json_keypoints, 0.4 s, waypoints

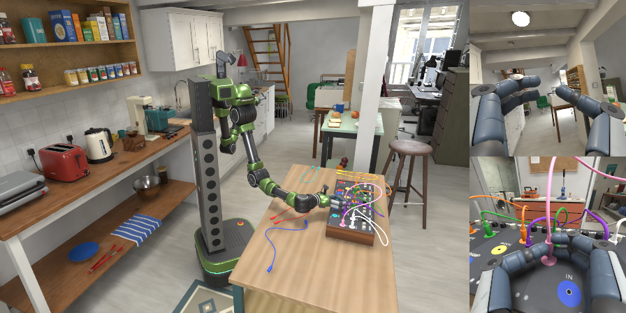R 439 -720 92, 88 -47 -7, -47 -88 9, 2, tips 0 -7 125, 12 12 130, -12 12 131. L 497 474 450, 69 52 51, 69 -69 -22, 21, tips 0 20 130, 12 -18 131, -12 -18 131. Base. Camera -446 -1693 877, 28 88 -39, 95 -32 -5
{"right": {"points": [333.0, -663.4, 99.8, 443.6, -710.4, 90.8, 433.5, -729.6, 92.7], "thumb": [0.0, -7.1, 124.9], "index": [11.5, 11.8, 130.5], "middle": [-11.5, 12.0, 131.1]}, "left": {"points": [414.0, 411.7, 388.7, 510.6, 459.9, 445.1, 482.6, 488.3, 454.0], "thumb": [0.0, 19.7, 129.5], "index": [11.5, -18.3, 130.7], "middle": [-11.5, -18.4, 130.6]}, "base": [0.0, 0.0, 0.000]}

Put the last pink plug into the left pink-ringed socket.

{"right": {"points": [333.4, -664.3, 95.4, 443.6, -712.1, 86.2, 434.3, -729.7, 87.9], "thumb": [0.0, 10.8, 111.7], "index": [11.5, -5.8, 119.2], "middle": [-11.5, -7.7, 118.4]}, "left": {"points": [414.3, 411.4, 388.6, 510.8, 459.5, 445.2, 482.8, 487.8, 454.1], "thumb": [0.0, 19.6, 129.6], "index": [11.5, -18.2, 130.8], "middle": [-11.5, -18.9, 130.8]}, "base": [0.1, 0.1, 0.000]}
